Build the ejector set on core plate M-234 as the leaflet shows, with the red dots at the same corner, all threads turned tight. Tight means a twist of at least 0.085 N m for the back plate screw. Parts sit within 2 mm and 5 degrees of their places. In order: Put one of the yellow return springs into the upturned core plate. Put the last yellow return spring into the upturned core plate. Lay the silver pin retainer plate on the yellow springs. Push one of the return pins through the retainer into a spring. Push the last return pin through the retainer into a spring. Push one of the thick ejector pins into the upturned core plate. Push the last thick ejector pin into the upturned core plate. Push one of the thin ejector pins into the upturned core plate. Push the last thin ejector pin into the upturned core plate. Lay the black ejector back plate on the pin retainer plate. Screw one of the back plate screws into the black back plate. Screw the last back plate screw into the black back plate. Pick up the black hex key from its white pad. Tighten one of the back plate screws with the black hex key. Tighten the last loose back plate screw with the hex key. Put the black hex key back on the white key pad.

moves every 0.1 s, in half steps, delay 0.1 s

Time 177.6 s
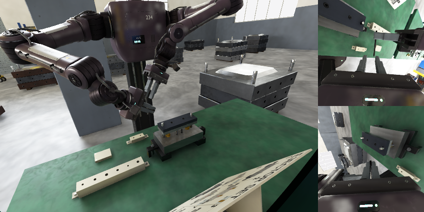C527 R489569384561558553456581462004e384501385 L481562400457582463437443447025e579474445

L494500501
hold
hold
hold
hold
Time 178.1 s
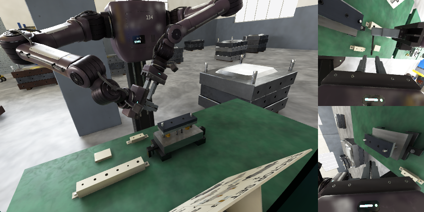C527 R491567384562557553456582463004e385502385 L480562399456582463438443447025e577475443

hold
R503500506 L503500504
hold
R501498504
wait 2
L495510497
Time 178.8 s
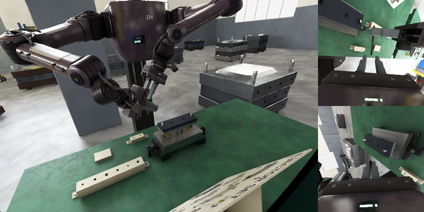C527 R491568384562557553456582463004e385502385 L480562400456582463437443447025e577475443

L490520492
L486524489500498502500
L486524491
L491520494500500500500
L493512497
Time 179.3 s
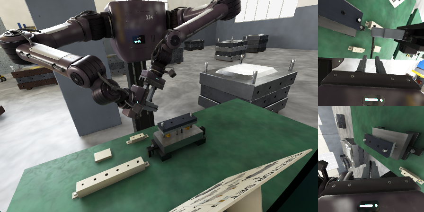C527 R491568384562557553456582463004e385502385 L477568397456582463438442446025e574479439

hold
L500500502
L500500502500500500475
hold
hold
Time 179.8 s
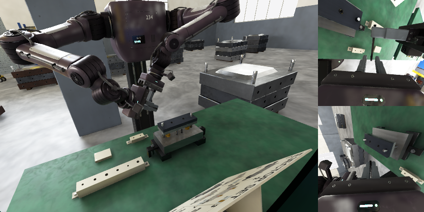C527 R491568384562557553456582463004e385502385 L476570396456582463438443446025e573481438

hold
hold
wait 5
R501498504500500500517
hold
hold
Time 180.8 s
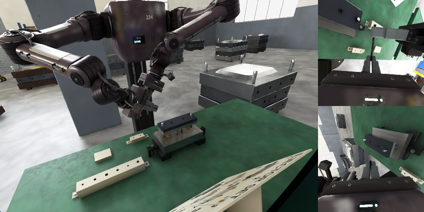C527 R491568384562557553456582463004e385502385 L476570396456582463438443446004e573481438

hold
hold
hold
R491490494
R474476481
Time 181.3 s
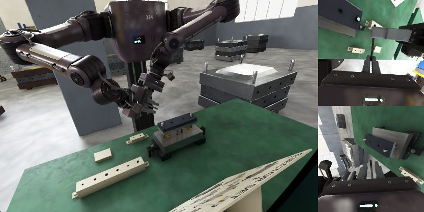C527 R491567384562557553456582463021e385502385 L476570396456582463438443446004e573481438

R449470467
R425474460
R410482457
R404494460e478474512
R403502462 L512496498502488498500
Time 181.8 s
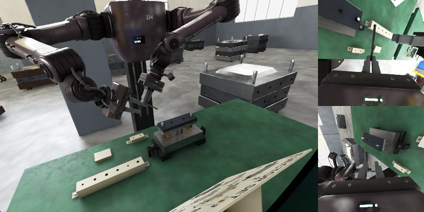C527 R475562374562557553456582463021e378497389 L476570396456582463438443446004e573481438

R403502462 L528490488505468495500e488484492
R414502468500500500500 L538490484509450492500e477480484
R430502475 L538498484513440491500e462490473
R450502483 L536502487515432491500e450498465
R472500491 L538504488517424493500e442500463
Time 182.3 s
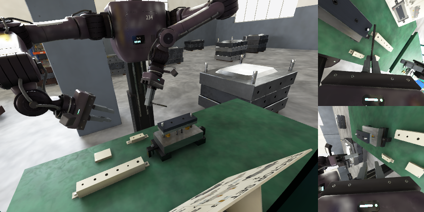C527 R450562365563557553457582463021e374492392 L483568393474586457458450425004e569478435

R487500498e509490492 L539506490519422494500e444508464
L537506493520420498500e443500470
L536506497520420500500e440478475
L534508497519420502500e450468483
L530506496518420507500e459472490
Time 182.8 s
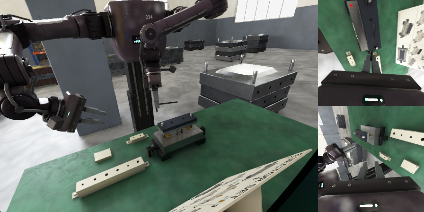C527 R446563363563557553457582463021e374490391 L492570389506594467521466408004e554476427

L528506497518420511500e475482495
L527508495517422513500e489490498
L527510495513422516500e498494500
L526510495509424517500e511508502
L523510493507428515500
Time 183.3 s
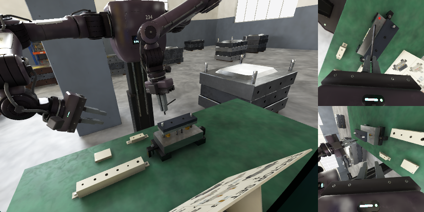C527 R446563363563557553456582463021e374490391 L500573387513599491582485445004e549471426

R501498504 L521514492505432515500
L521520492503438516500
L519522492500456512500
L512518498499478506500
L502510502
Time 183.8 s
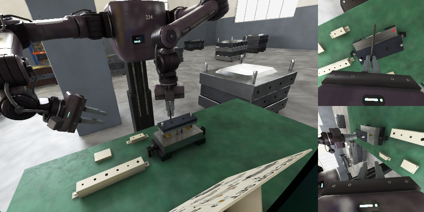C527 R446563363563557553456582463021e374490391 L506578384501600500600499501004e557480428

L500506502
L500504502
L501502504
hold
hold
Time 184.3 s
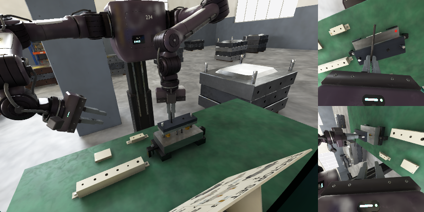C527 R445563363563557553457582463021e374490391 L506580384500600500600500503004e558481428

hold
hold
L500502502
L501506504
L503508504
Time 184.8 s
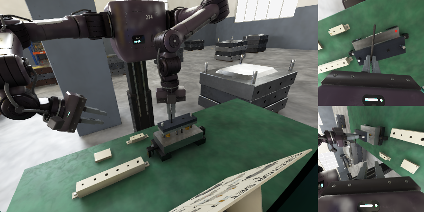C527 R446563363563557553457582463021e374490391 L506581384500600500600500503004e558481428

L503508504500506500500
L500508502500544500500e487488494
L500508502500584500500e485474495
L500508502500602500500e483472495
L500508502500606500500e478474494
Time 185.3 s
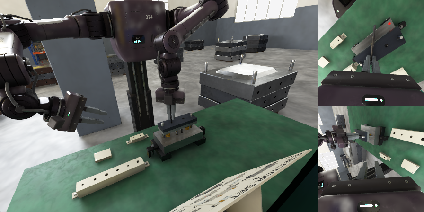C527 R446562363563557553457582463021e374490391 L506581384500600500593500462004e556479428

L500508502498606500500e476474494
L500508502498606500500e479474496
L498508502500606500500e477476496
L498508502500608500500e471474496
L498508502500608502500e473474497
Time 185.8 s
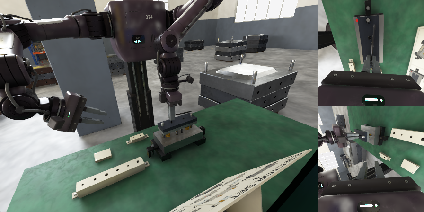C527 R446563363563557553456582463021e375490391 L506581384500600500518500402004e551470427

L499508504500606502500e483490497
L499508504500606500500e495504497
L499508504500606500500e497508496
L499508504500606502500e495506497
L499508504500608502500e500508498
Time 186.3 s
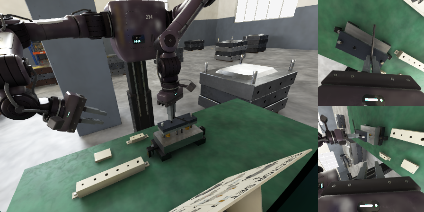C527 R446563363563557553456582463021e374490391 L506581383500600500427501432004e548466427

L499508506500608502500e502510498
L501508506500606502500e497508496
L501508506500606500500e497508496
L501508506500608500500e499512496
L501508506500608500500e499512496
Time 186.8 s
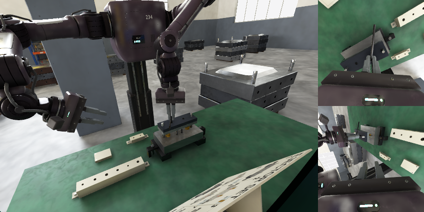C527 R445563363563557553457582463021e374490391 L506581383500600500403500526004e548465427

L501508506500606502500e493502497
L501508506500606502500e493502497
L503508506500606500500e493508495
L503508504500606500500e493508495
L503508504500606500500e493508495
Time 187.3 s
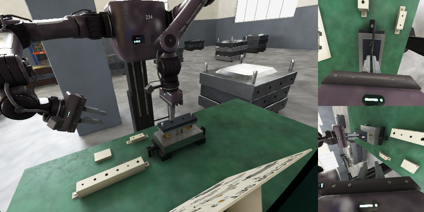C527 R445563363563557553457582463021e374490391 L506581384500600500470500595004e547465427

L503508504500606500500e497514494
L503508504500608500500e489502496
L503508504500606500500e475486497
L503508504500598500500
L503508504500562498500
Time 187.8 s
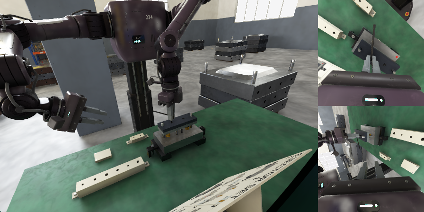C527 R446562363563557553457582463021e374490391 L506581384499600500564500577004e545463427

L503508504500524498500
hold
hold
L502500502
L502494502500492500500
L502492502500454500500
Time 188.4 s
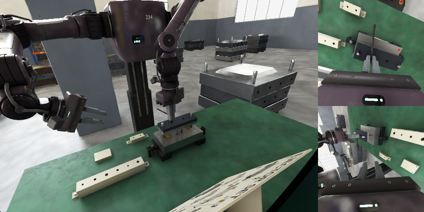C527 R446563363563557553457582463021e375490391 L506581384500600500577500564004e543461427

L501494504500416500500
L501498506498398500500
L501500504498396500500
L501498504500394500500
L500498502500394500500
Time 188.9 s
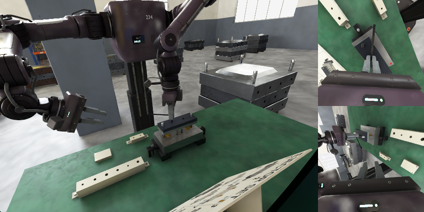C527 R446562363563557553456582463021e374490391 L506581384500600500514500599004e549466428

L500500502500394500500
L501500504500394500500
L501498504500396500500
L501498504500394500500
L501500504500394500500
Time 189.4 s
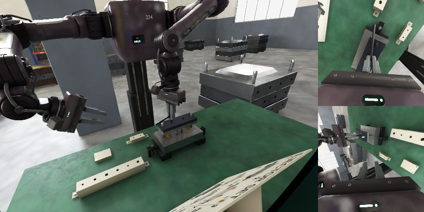C527 R446563363563557553456582463021e374490391 L506581384500600500423500564004e556476428

L500500502500396498500e506530499
L500498502500396498500
L498498502500394500500e498512498
L501500504500394500500e498506498
L501498504500394500500e498498498
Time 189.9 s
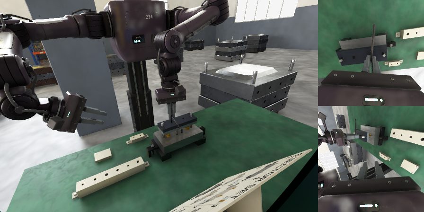C527 R446563363563557553456582463021e374490391 L506581384500600500405500469004e558483428

L501498504500394500500
L501500504500394500500e498504498
L503500504500394500500e491496498
L500498502500396498500e491496496
L501498504500394500500e498504498
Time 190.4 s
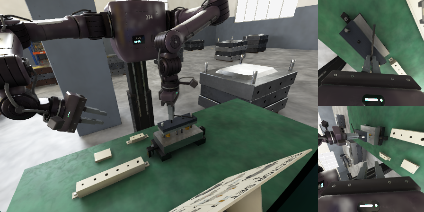C527 R446563363563557553456582463021e374491391 L506581384500600500476500403004e558483428

L501498504500394500500e498504498
L501500504500394500500e493498497
L500500502500394500500e495498497
L500498502500394500500e495496497
L501500504500400500500
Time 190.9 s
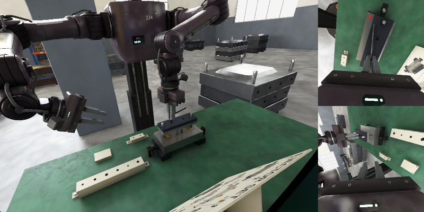C527 R446563363563557553456582463021e374490391 L506581384500600500570500428004e558483428

L501506504500438500500
L503512504e495506497
Le495500497
hold
hold
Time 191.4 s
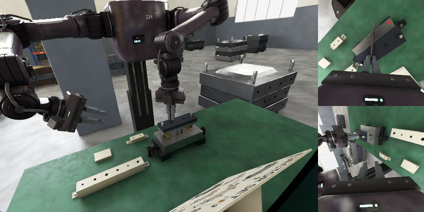C527 R445563363563557553456582463021e374490391 L506581384500600500595500468004e558484428

hold
L502510502500546500500
L502510502500590500500
L502510502500606500500e482474493
L500510502498608498500e480470494
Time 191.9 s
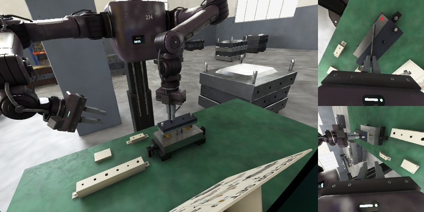C527 R446562363563557553457582463021e374491391 L506581384499600501580501440004e557482428

L500510502498608498500e478470494
L500510502500608500500e478476494
L500510502500608500500e479474496
L501510504498608500500e477472496
L501510504498608500500e477476496
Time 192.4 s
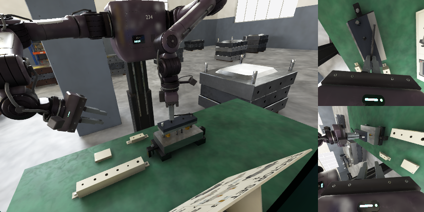C527 R446563363563557553457582463021e375490391 L506581384500600501492501400004e553473427

L501510504500608500500e473478495
L501510504500610500500e477484496
L501510504500610502500e487496496
L501508506500608502500e495504497
L501508506500608500500e497510496
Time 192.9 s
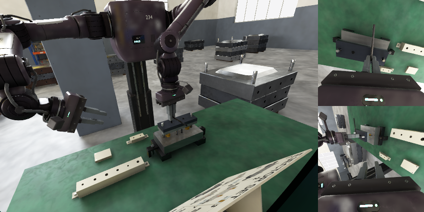C527 R445563363563557553457582463021e374490391 L506582383500600500411500454004e548466427

L501508506500608500500e499512496
L501508506500608500500e493502497
L501508506500610502500e493502497
L501508506500608500500e495506497
L503508506500608500500e497508496
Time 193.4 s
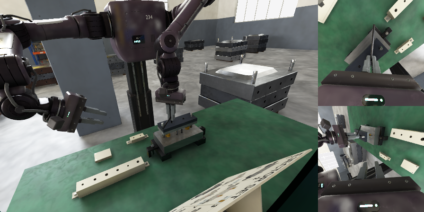C527 R445563363563557553456582463021e374490391 L506582383500600500414500551004e547465427

L503508506500608500500e493508495
L503508504502608500500e497510496
L503508504502608500500e499512496
L503508504500608500500e497508496
L503508504500608500500e493502497
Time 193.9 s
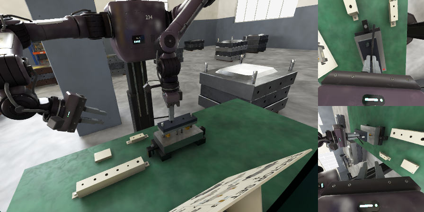C527 R445562363563557553457582463021e374490391 L506582384500600500497500600004e548466427

L503508504500608500500e483492497
L503508504500602500500
L503508504500564500500
L502508502500524500500
hold
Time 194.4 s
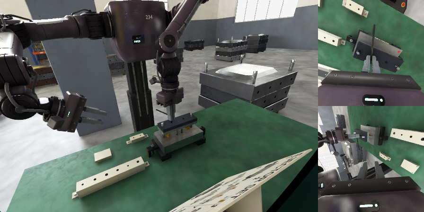C527 R445562363563557553457582463021e375490391 L506582384500600500574500567004e544462427

hold
L503500504
L503494504500494500500
L502492502500456500500
L501494504500416498500
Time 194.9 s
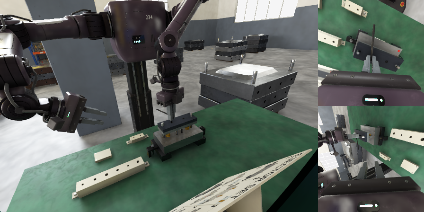C527 R446563362563557553456582463021e374490391 L506581384500600501571500571004e545462428

L501496506500398498500
L501498504500394500500
L500500502498394500500
L500500502500394500500
L500498502500394500500
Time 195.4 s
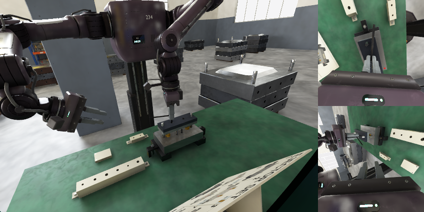C527 R446562363563557553456582463021e374490391 L506581384500600500481500598004e552470427

L501498504500396498500
L501498504500396498500
L501500504500394500500
L501500504500394500500
L502500502500394500500
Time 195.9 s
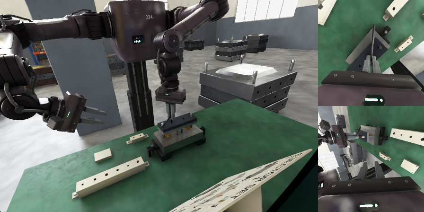C527 R446563363563557553457582463021e374490391 L506581384500600501407499536004e557479428

L500498502500394500500e502518500
L501498504500394498500e493504497
L501498504500394498500e493498497
L501500504500394500500e498500498
L501500504500396500500e498504498
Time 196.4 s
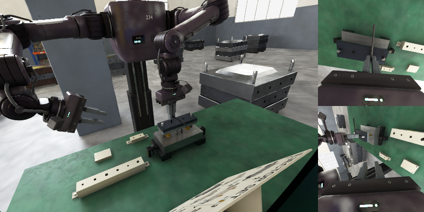C527 R445563363563557553456582463021e374490391 L506581384500600500420500440004e558483428

L500498502500394500500e500506498
L501498504500394500500e498498498
L501498504500394498500e495500497
L501500504500394498500e495500497
L500500502500394500500e493500497
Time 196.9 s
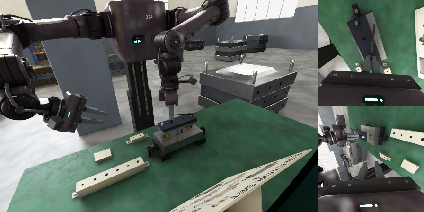C527 R446563363563557553456582463021e374490391 L506581384500600500508500400004e558483428

L500498502500394500500e493500497
L501498504500394500500e493498497
L501498504500394500500e498504498
L501500504500402500500e498508498
L501504504500440500500e495498497
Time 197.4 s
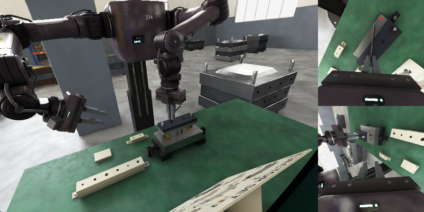C527 R446563363563557553456582463021e374490391 L506581384500600500589500454004e558483428

L502506502500480500500
L500508502
L501510504
hold
hold
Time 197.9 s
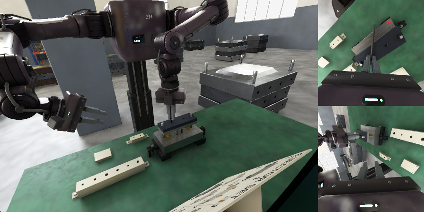C527 R446562363563557553457582463021e374490391 L506581384500600500596500471004e558483428

L501510504500546500500e489490496
L501510504500590500500e485476495
L501510504500606500500e480474494
L501510504500608500500e483474495
L501510504500608500500e478476494
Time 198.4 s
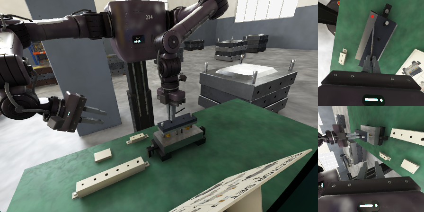C527 R446562363563557553457582463021e374490391 L506581384500600500560500420004e556478428

L501510504500606500500e476476494
L501510504500608500500e475474495
L501510504500608500500e473474495
L501510504500608500500e471476496
L501510504500608500500e481486498
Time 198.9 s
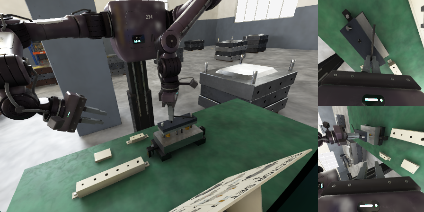C527 R446563363563557553457582463021e375490391 L506582384500600500464500407004e550469427

L501510504500608500500e487498496
L501510504498602500500e493506495
L501510504498564500500e497508496
hold
L501510504500506500500
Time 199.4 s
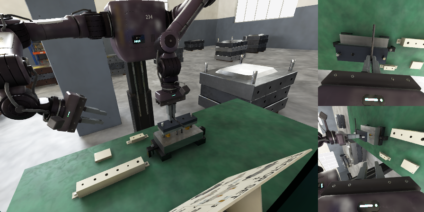C527 R446563363563557553456582463021e375490391 L506582384500600500409500458004e548466427

hold
hold
L503506504
L503500504
L501494504
L501490504500494500500
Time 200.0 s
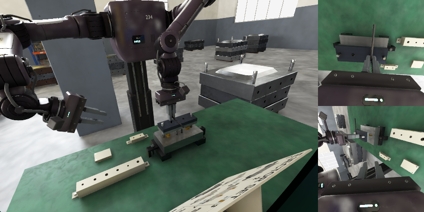C527 R446563363563557553456582463021e374490391 L506582384500600500409500460004e548466427

L501490504500460500500
L501494504500422500500
L503500504500406500500
L503500504500406498500e516530499
L501500504500406498500
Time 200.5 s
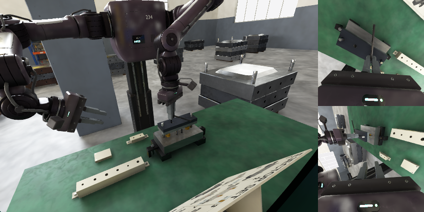C527 R446562363563557553456582463021e374490391 L506580384500600500446500416004e552470428

L498498502500404500500e510530498
L500498502500404500500
L503500504500406500500
L501500504500406500500e508526500
L501498504500404500500
